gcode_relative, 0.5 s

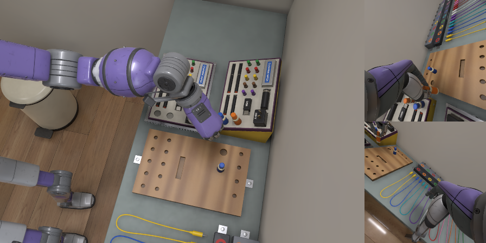R 362 -192 129, -10 0 -99, 99 0 -10, 96, tips 15 -12 123, 21 106 124, 4 106 125, -13 107 122. L 606 193 82, 19 16 -97, -63 78 0, 2, tips 15 -34 124, 17 -58 125, 6 -44 70, -10 -40 62. Base. Camera 572 -119 914, -4 37 -93, 100 7 -2

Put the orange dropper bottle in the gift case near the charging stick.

T2 G91 G1 X-87.8 Y59.7 Z-9.5 A-6.0 B7.2 C-0.3 S0.0
T2 M100 (middle) 0.0 -0.1 -3.4
T2 M100 (ring) 0.0 -1.0 -3.1
